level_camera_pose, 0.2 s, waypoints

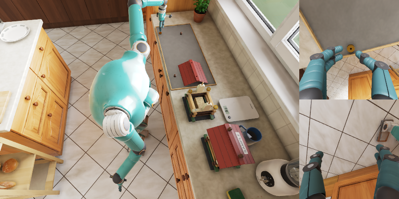R -220 1452 85, 1 100 0, 18 0 98, 126, tips 0 -75 146, 12 74 147, -12 74 147. L 98 903 1253, 1 100 0, -20 0 -98, 31, tips 0 24 146, 12 -23 147, -12 -24 147. Base. Camera 1866, 0 86 50, 100 0 0
R445863271501600500518500598126t500500500i500500500m500500500 L525726563501600500480500402031t500500500i500500500m500500500 B500500500

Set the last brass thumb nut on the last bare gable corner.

L524731563500600500481500402031m500499500
